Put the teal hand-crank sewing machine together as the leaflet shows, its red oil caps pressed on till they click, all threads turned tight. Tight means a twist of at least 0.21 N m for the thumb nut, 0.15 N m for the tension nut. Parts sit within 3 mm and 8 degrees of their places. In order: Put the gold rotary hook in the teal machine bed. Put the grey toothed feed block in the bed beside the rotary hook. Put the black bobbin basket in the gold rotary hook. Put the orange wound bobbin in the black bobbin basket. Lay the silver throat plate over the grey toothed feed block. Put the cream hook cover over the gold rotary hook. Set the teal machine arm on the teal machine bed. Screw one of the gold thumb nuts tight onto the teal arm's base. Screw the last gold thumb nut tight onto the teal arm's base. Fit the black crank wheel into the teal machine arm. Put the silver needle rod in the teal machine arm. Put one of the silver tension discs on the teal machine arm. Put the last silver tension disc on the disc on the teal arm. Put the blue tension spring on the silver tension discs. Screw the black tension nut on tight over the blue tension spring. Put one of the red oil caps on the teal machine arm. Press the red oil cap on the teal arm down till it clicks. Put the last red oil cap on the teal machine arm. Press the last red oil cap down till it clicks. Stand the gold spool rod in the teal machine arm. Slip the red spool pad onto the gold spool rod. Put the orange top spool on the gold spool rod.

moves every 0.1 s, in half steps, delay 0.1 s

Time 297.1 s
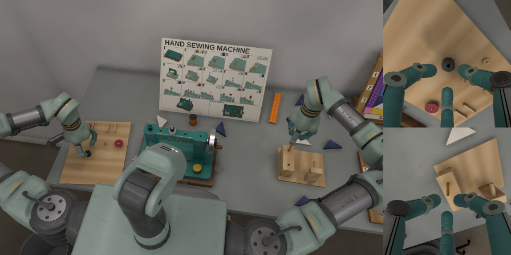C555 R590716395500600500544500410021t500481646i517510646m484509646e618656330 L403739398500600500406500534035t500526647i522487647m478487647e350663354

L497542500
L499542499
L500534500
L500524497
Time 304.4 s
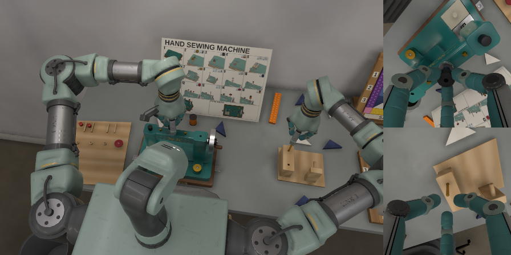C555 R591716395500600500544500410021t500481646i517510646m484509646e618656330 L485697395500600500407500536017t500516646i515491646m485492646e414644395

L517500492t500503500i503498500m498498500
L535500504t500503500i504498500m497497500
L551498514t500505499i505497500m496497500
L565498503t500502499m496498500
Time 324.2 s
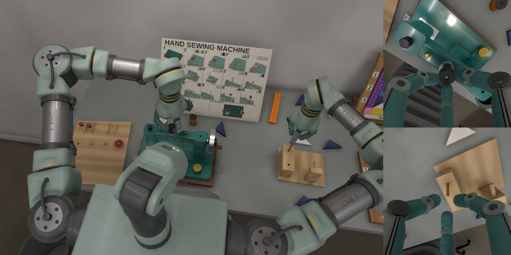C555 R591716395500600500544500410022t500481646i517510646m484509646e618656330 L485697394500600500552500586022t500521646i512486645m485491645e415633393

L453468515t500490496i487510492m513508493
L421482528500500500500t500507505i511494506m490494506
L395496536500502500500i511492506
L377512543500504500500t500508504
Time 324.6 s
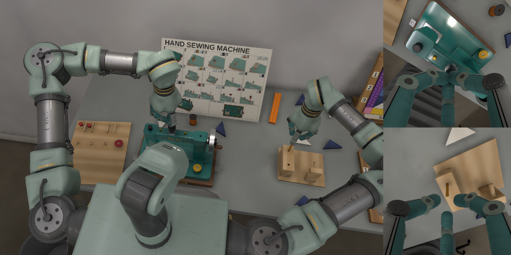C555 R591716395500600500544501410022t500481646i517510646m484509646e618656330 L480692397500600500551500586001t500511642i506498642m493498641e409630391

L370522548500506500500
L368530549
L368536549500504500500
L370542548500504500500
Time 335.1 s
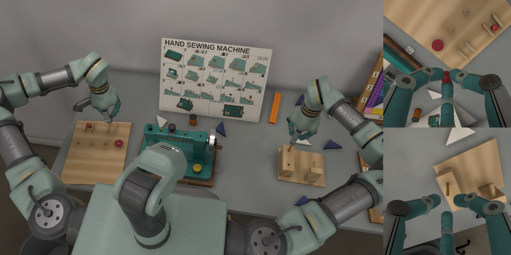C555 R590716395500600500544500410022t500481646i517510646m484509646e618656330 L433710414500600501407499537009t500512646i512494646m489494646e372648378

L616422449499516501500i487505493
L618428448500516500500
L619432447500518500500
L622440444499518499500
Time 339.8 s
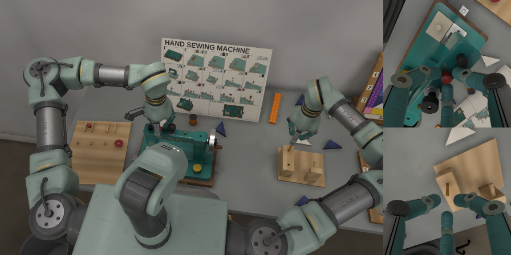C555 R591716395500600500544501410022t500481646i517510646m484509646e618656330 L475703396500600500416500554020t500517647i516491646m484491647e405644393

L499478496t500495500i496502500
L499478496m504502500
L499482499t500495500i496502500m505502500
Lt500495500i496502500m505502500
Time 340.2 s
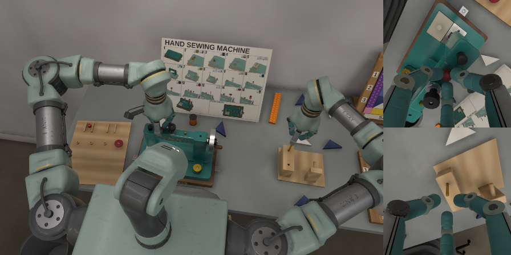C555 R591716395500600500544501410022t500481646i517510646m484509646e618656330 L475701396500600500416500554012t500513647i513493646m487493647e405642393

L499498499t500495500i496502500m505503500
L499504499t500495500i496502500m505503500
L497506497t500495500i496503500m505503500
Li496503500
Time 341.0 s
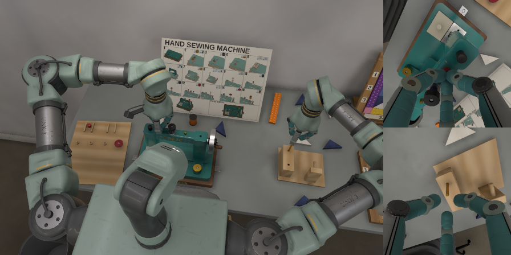C555 R591716395500600501544501410022t500481646i517510646m484509646e618656330 L475700396500600500416500554000t500507647i508495647m493496647e405642393

L497502497t500491496i490506495m511507494
L497506497i489507494m512508493
L497510497t500490495i488507493m513508492
L497516497t500489494i487508492m514509491
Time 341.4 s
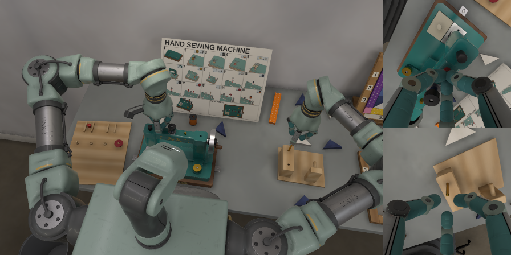C555 R591716395500600501544501410022t500481646i517510646m484509646e618656330 L475700396500600500416500554000t500506647i508495647m494496648e405642393

L497520497t500488493i486508491m515509490
L497524497499500501500t500487493i485509490m516510489
L497530497i484510489m517511488
L497532497t500486492i483510488m518512487
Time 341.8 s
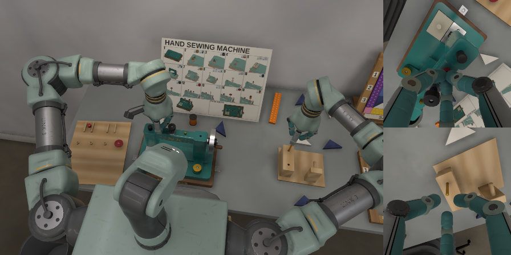C555 R591715395500600501544501410022t500481646i517510646m484509646e618656330 L475701396500600501416500554000t500506647i508495647m494495648e405642393

L497534497t500485492i481511488m519512487
L497536497t500484491i480511487m520513486
Lt500483491i479512486m521513485
Lt500482490i478513485m522514484
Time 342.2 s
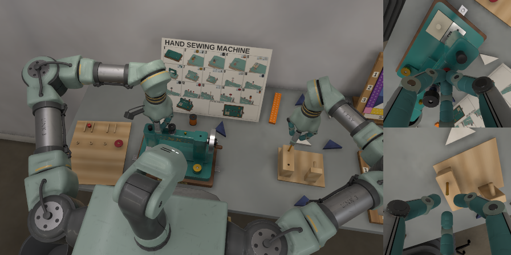C555 R591715395500600501544501410022t500481646i517510646m484509646e618656330 L475701396500600501416499554000t500506647i508495647m494495647e405642393

Li477513484m523515483
Lt500481489i477514483m524515482
Lt500480488i476514481m525516480
L497534497i475515481m526516480
L497526497t500479487i474515480m526517479
L497514497t500478486i473516478m527517477
L497494497i472516477m528518476
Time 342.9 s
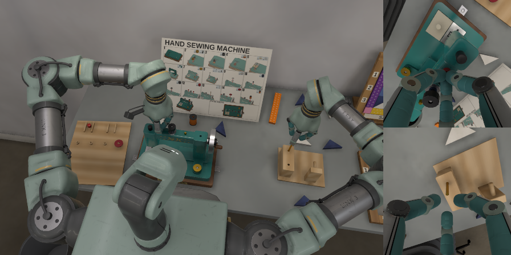C555 R591716395500600501544501410022t500481646i517510646m484509646e618656330 L475701396500600501416499554000t500506647i508495647m494495647e405642393

L499472496t500476485i471517476m529518475
L499450496t500476484i470517475m530519474
L499430496t500475483i470518474m531519473
L496432493i471518474m530520472
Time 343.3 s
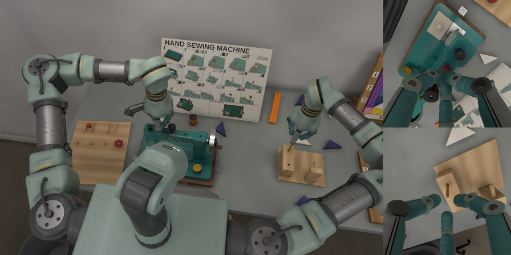C555 R591716396500600500544500410022t500481646i517510646m484509646e618656330 L475697397499600500416500554000t500504646i506496646m495495647e405641393

L497448494t500476483i470518473m531520471
L496468496t500475482i469518472m531521470
L497484500i469519471m532521469
Lt500474481i468519470m533521468
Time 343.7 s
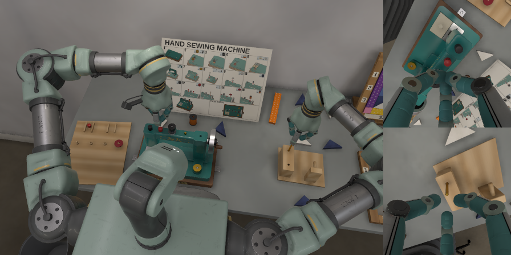C555 R591715395500600501544501410022t500481646i517510646m484509646e618656330 L475689396500600500416500554000t500504646i506496646m496495647e405635391

Lt500473480i467520469m533522467
Lt500478485i473516477m528518475
Lt500485490i480512484m521514483
Lt500489492i484509488m516511488
Lt500501499i494503496m506505495
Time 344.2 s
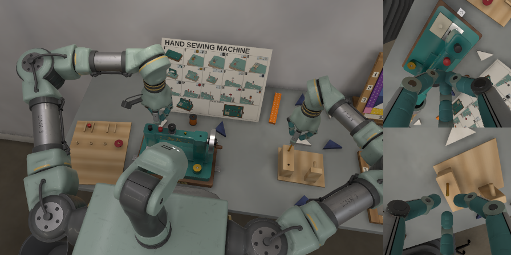C555 R591716395500600500544500410022t500481646i517510646m484509646e618656330 L475689396499600500416500554000t500504646i506496646m496495647e405634391

Lt500529507i520487506m480489506
Lt500559507i550470507m452473507
Lt500572501i561463502m445468504
Lt500552494i544474497m449470495
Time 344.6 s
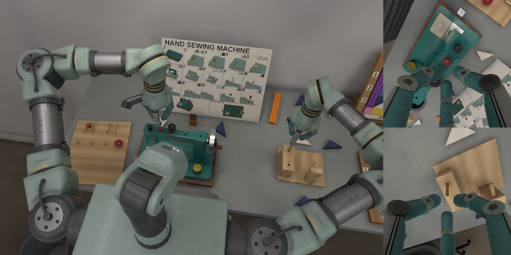C555 R591716395500600500544501410022t500481646i517510646m484509646e618656330 L475689396499600500416500554036t500529653i522486652m480487652e405634391

Lt500525493i523487493m470483492
Lt500510496i512494495m484491494
Lt500504498
Lt500496499i501500497m501501498
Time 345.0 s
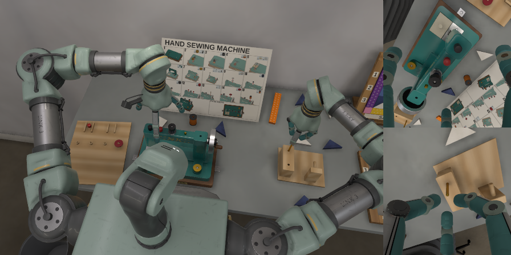C555 R591716395500600500544501410022t500481646i517510646m484509646e618656330 L475689396499600500416500554142t500581647i567460649m431459648e405634391

L492492500t500487500i490506499m509506499
L482486504500504500500t500486500m509506499
L460488514500512500500t500488500i492505499m508506499
L439496524500522500500i492506499m508506499
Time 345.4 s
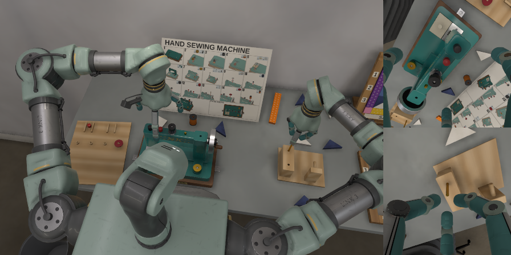C555 R591716395500600500544501410022t500481646i517510646m484509646e618656330 L474689396499600500416500554128t500572647i562463647m437463647e405634391

L419512532500532500500t500496500i491506500m509506500
L407526539500542500500t500496500i491506500m510506500
L401538542500548500500t500495500i490506500m510506500
L398548542500552500500t500493500i490506500m510506500
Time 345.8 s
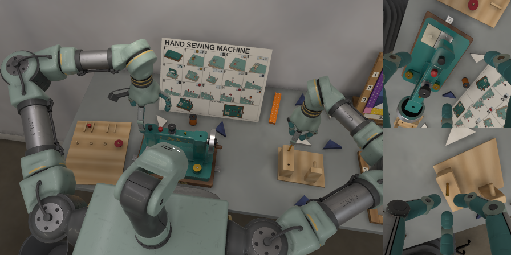C555 R591716395500600501544501410022t500481646i517510646m484509646e618656330 L464689401500600500425500566108t500564647i553469647m447470647e395634388

L399552541500552500500t500492500i490506500m510506500
L402556541501552499500t500492500i490506498m510506498
L404558539501552499500t500492500i490506494m510506494e439526470
L404560539501552501500t500492499i490506490m510506490
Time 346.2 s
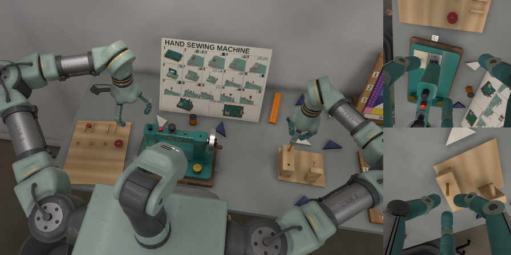C555 R591716395500600500544501410022t500481646i517510646m484509646e618656330 L449697408500600500446500584084t500555647i541476647m459476646e383638383

L405562541501552501500t500492500i489506488m511506488
L407562539501552501500t500489494i490506491m510506491
L407564539500552500500t500488491i490506495m510505495
L408566538500554500500t500488488i491505498m509505498
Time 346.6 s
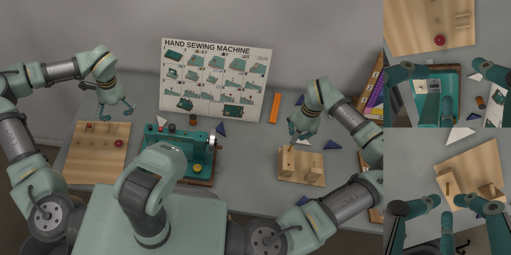C555 R591716395500600501544501410022t500481646i517510646m484509646e618656330 L434707415500600500471500596057t500545646i528484634m472484634e374642378

L408566538500554500500t500487490i495503499m505503499
L411568538501554501500i495503500m505503500
L411570538503552500500t500493498i496502500m504502500
L412570537503552500500t500495500
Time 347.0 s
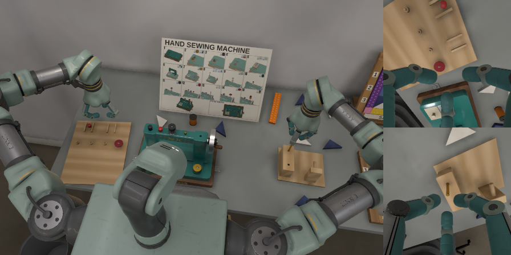C555 R590716395500600500544501410022t500481646i517510646m484509646e618656330 L420718421500600500500500600034t500529633i520489633m480489632e368647374

L414572535500552500500t500495500m502501500
L418572534500550500500t500495500
L426570531500546500500t500497499i498501499m502501499
L438564525501538501500t500493497i491505495m509505495
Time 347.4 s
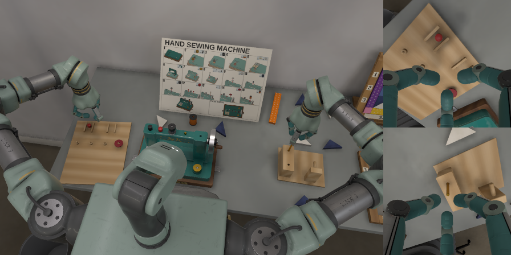C555 R590716395500600501544501410022t500481646i517510646m484509646e618656330 L407729428500600500527500596025t500523633i517490633m483490633e366653372

L453550518501526501500t500499499i498501499m502501499
L469536511t500494498i493504496m507504496
L482522504t500500502i505497503m495498503
L492510500501502499500
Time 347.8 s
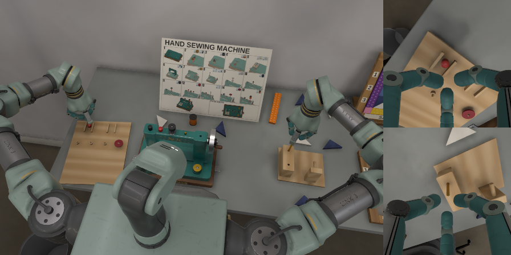C555 R590716395500600500544500410022t500481646i517510646m484509646e618656330 L398739431500600500543500590015t500519631i512493630m488493630e365657373

hold
hold
Lm499499500
hold
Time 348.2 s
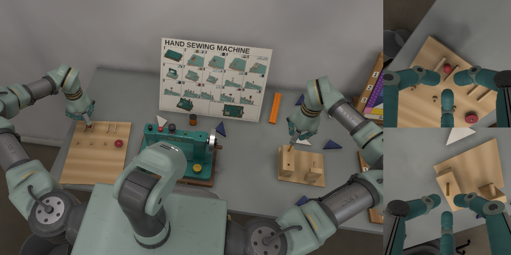C555 R590716395500600500544500410022t500481646i517510646m484509646e618656330 L397740432501600500544499590022t500519633i517490633m483491633e365658372

hold
hold
L501496499
L503496497
hold
L503496497
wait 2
L501506496
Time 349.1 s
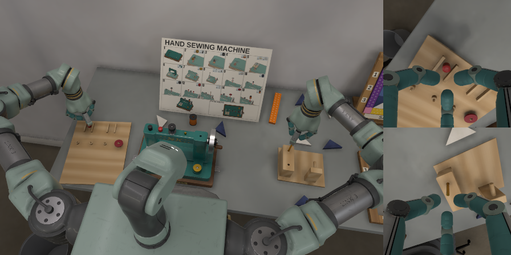C555 R590716395500600500544500410022t500481646i517510646m484509646e618656330 L398740432501600500544499590022t500519633i517490633m483491632e365658372

L500518494499502501500
L501532493
L500542494
L501540496
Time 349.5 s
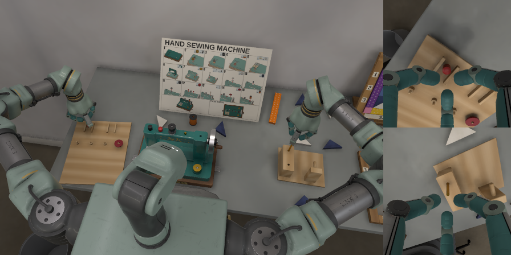C555 R590716395500600500544500410022t500481646i517510646m484509646e618656330 L398743431500600500545500589022t500519633i517490633m483491632e366659373

L500534497501500501500
L500526497
L500520497
hold
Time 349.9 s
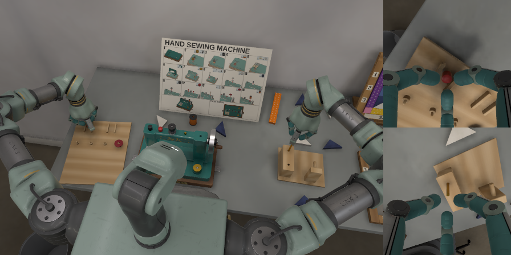C555 R590716395500600500544500410022t500481646i517510646m484509646e618656330 L398749431499600500545500589022t500519633i517490633m483491632e367662374

hold
L499500499
Lt500495500i496502500m503502500
Li496503500m504502500
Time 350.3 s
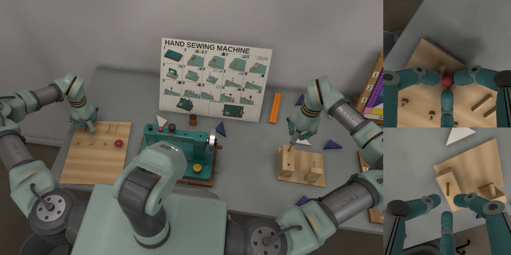C555 R590716395500600500544500410022t500481646i517510646m484509646e618656330 L398751431499600500545500589022t500519633i517490633m483491632e367663374

Lt500495500i495503500m504502500
Lt500495500i495503500m504502500
Lt500496500i495503500m504502500
Lt500498500i498501500m504502500
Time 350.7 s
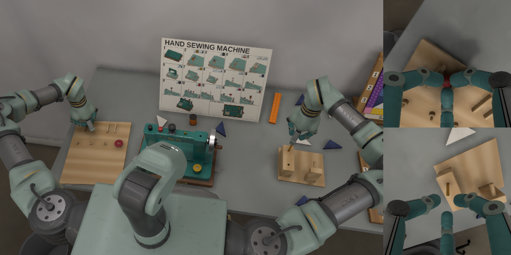C555 R590716395500600500544500410022t500481646i517510646m484509646e618656330 L398751431499600500545500589011t500512633i512493633m488493633e367663374

Lt500500499i498501499m501500500
Lt500498497i496503496m503502497
Lt500497497i494503495m504503496
Lt500497498i496502497m503502497
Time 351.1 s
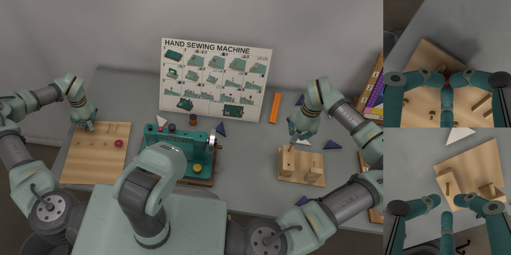C555 R590716395500600501544501410022t500481646i517510646m484509646e618656330 L398750431499600500545500589009t500512632i511494633m489493633e367663374

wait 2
L500492497
L501484496
L509476494
L518468490500504500500
L537454483500512500500
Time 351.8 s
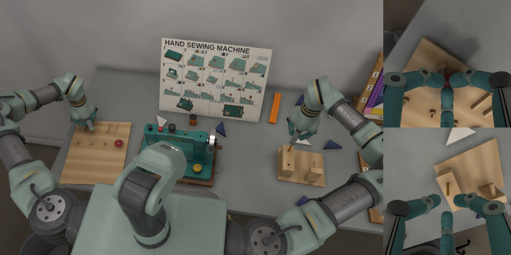C555 R590716395500600500544500410022t500481646i517510646m484509646e618656330 L398749431499600500545500589009t500512632i510494632m488494632e367663374

L558440476500522500500
L579424466500534500500e514452511
L596412461500544500500
L605406458500550500500
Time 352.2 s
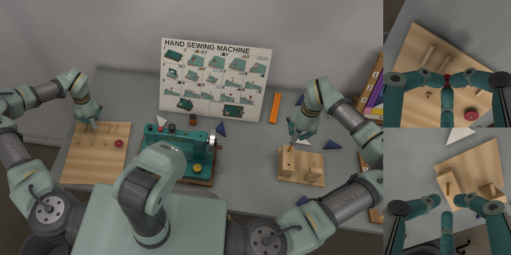C555 R590715395500600500544500410022t500481646i517510646m484509646e618656330 L406741428499600500553500585009t500512632i510494632m488494632e367658374

L610404455500552500500
L612406454499554499500
L612408454497554500500i497503498m504503497
L615408454497554500500
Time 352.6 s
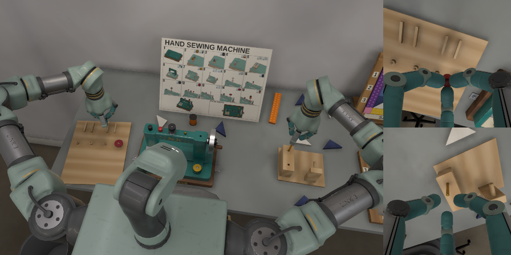C555 R591716395500600500544500410022t500481646i517510646m484509646e618656330 L422727422499600501574500567009t500512632i510494632m488494632e371649377

L615410454500552500500
L616412452500552500500
L616414452500552500500
L619416452500554500500
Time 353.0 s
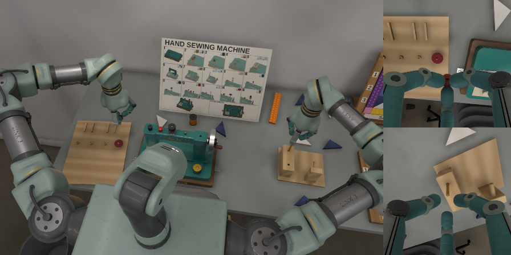C555 R591716395500600500544500410022t500481646i517510646m484509646e618656330 L440713415499600501590500544009t500512632i510494633m489494632e380640381

L620420451499554499500
L622424449499554499500
L623428448499554499500
L626436448500554500500
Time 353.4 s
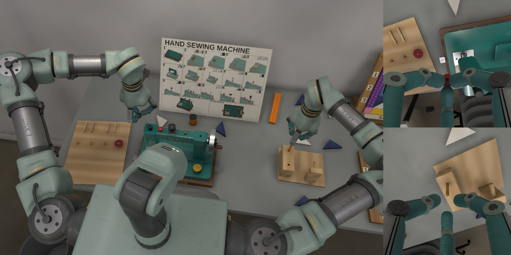C555 R591716395500600500544500410022t500481646i517510646m484509646e618656330 L459701407499600501599500516009t500512632i510494633m489494632e393631386

L629444448500552500500
L630464447500552500500
L626484448499550499500
L608514455499544499500
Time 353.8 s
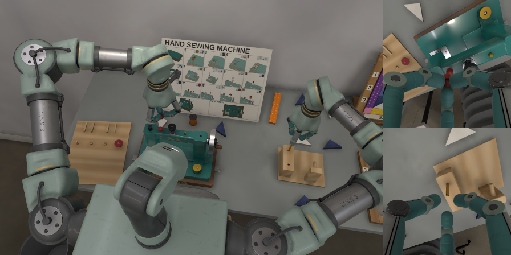C555 R591716395500600500544500410022t500481646i517510646m484509646e618656330 L479692400499600501599501487009t500512632i510494633m489494632e411624389

L582538463499536499500
L551546478
L527542485501512499500
L510526493
